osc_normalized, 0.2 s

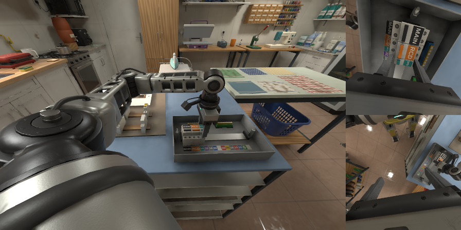R 279 -42 443, 0 0 -100, 0 100 0, 110. L 418 235 72, 1 0 -100, 64 77 0, 54. Base. Head 48 39. Camera 97 64 423, 52 58 -63, 74 -67 0

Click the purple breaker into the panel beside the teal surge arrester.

[0.000, 0.000, 0.000, 0.000, 0.000, 0.000, -1.00, 0.001, 0.001, 0.104, 0.000, 0.000, 0.000, 0.01, 0.000, 0.000, 0.000, 0.000, 0.000]
